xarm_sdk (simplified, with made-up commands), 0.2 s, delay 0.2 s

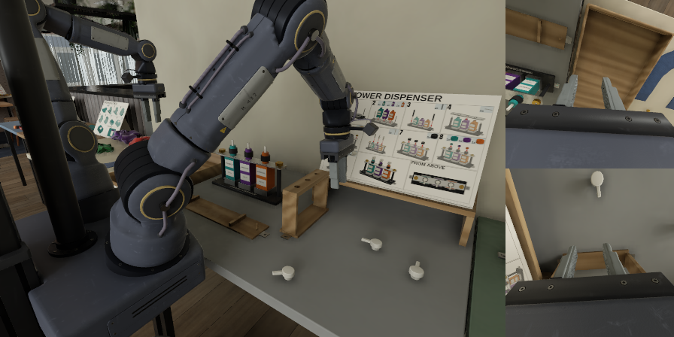R 515 -351 150, 0 -12 -99, -100 -1 0, 41. L 372 297 280, 0 0 -100, -19 98 0, 38. Base. Camera -163 -608 444, 72 60 -35, 63 -77 -2
right.set_servo_cartesian([514.8, -350.8, 150.3, 179.9, -6.9, -89.3])
right.set_gripper_position(315)
left.set_servo_cartesian([372.4, 297.3, 279.9, -179.8, 0.2, -169.3])
left.set_gripper_position(294)
base.move(0.0, 0.0, 0.0)

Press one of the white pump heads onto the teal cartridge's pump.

right.set_servo_cartesian([497.6, -437.7, 106.8, 179.9, -9.0, -85.0])
left.set_servo_cartesian([372.5, 297.2, 279.9, -179.8, 0.2, -169.3])
